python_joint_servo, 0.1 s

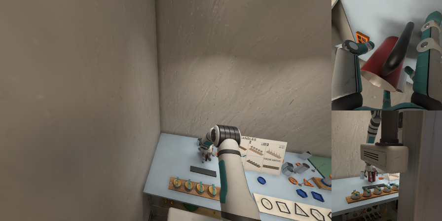R joints -1 66 86 -77 19 24, 722 -68 913, 38 -32 -87, 65 76 1, 100, tips 0 -58 147, 109 -35 132, 34 47 147, -34 47 147, -112 -36 130. Torso joints 893. Base. Camera 30 204 1854, 79 16 -59, 19 -98 0
arm.servo_j([-0.019, 1.144, 1.505, -1.342, 0.338, 0.419])
arm.gripper.move(0.100)
arm.move_thumb(0.000, -0.058, 0.147)
arm.move_index(0.109, -0.035, 0.132)
arm.move_middle(0.034, 0.047, 0.147)
arm.move_ring(-0.034, 0.047, 0.147)
arm.move_little(-0.112, -0.036, 0.130)
torso.move(0.893)
base.move(0.000, 0.000, 0.000)

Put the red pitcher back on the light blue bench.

arm.servo_j([-0.019, 1.113, 1.523, -1.306, 0.342, 0.381])
arm.move_thumb(0.000, -0.059, 0.147)
arm.move_index(0.113, -0.036, 0.129)
arm.move_middle(0.034, 0.048, 0.147)
arm.move_ring(-0.035, 0.048, 0.147)
